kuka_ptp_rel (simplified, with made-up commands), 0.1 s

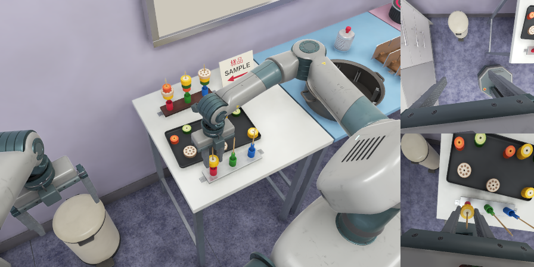R joints 90 23 -94 113 -92 86 98, 513 -37 93, 0 0 -100, -14 -99 0, 40. L joints -21 129 23 112 123 -75 32, 496 416 295, 0 0 -100, 0 -100 0, 128. Torso joints 662. Base. Camera 21 338 1014, 52 -35 -78, -59 -81 -3

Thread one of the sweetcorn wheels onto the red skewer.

R: PTP_REL {A1 0.00, A2 0.05, A3 0.00, A4 0.12, A5 -0.09, A6 -0.04, A7 0.05}
R: GRIP(54.2)
